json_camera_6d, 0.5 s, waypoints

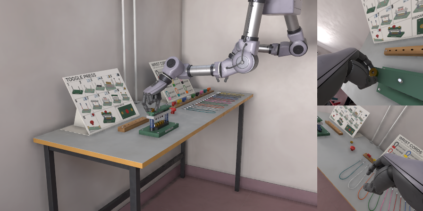R 384 -156 2038, -3 100 9, -97 -5 24, 13, tips 15 27 125, 22 67 126, 5 43 74, -11 40 66, -27 38 59. L -30 15 1554, 2 98 21, 97 -7 24, 19, tips 18 -29 124, 23 -70 126, 5 -57 122, -12 -42 56, -28 -39 51. Base. Camera 496, 0 -97 -23
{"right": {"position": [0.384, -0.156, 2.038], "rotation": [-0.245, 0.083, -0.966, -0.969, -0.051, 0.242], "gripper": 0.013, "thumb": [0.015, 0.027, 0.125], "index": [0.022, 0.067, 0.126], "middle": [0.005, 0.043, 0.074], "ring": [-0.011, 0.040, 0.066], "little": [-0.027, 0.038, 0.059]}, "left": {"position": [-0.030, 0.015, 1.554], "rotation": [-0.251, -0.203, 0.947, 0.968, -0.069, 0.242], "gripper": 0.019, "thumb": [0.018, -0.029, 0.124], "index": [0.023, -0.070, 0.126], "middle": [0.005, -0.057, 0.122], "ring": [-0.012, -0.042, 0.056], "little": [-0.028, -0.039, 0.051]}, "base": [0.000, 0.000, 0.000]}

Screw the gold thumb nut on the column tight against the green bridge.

{"right": {"position": [0.383, -0.157, 2.040], "rotation": [-0.246, 0.086, -0.966, -0.969, -0.052, 0.242], "gripper": 0.013, "thumb": [0.015, 0.027, 0.125], "index": [0.022, 0.067, 0.126], "middle": [0.005, 0.043, 0.074], "ring": [-0.012, 0.040, 0.066], "little": [-0.027, 0.038, 0.059]}, "left": {"position": [-0.033, 0.015, 1.562], "rotation": [0.756, -0.156, 0.635, 0.654, 0.167, -0.738], "gripper": 0.000, "thumb": [0.017, -0.050, 0.119], "index": [0.021, -0.053, 0.122], "middle": [0.005, -0.053, 0.122], "ring": [-0.012, -0.043, 0.055], "little": [-0.027, -0.040, 0.051]}, "base": [0.000, 0.001, 0.000]}
